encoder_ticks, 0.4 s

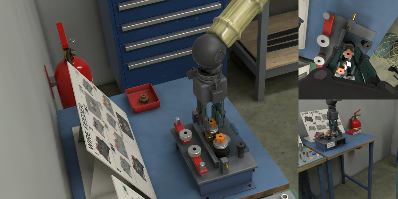R joints 151 2 6 90 -5 -62 108, 790 -189 146, 0 0 -100, -98 20 0, 27. Torso joints 443. Camera 1400 611 1009, -37 -70 -61, -84 53 -11
3771,2072,2114,3068,1988,1343,3279,27,443

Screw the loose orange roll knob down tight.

3743,2197,2257,3069,1791,1312,2794,35,444
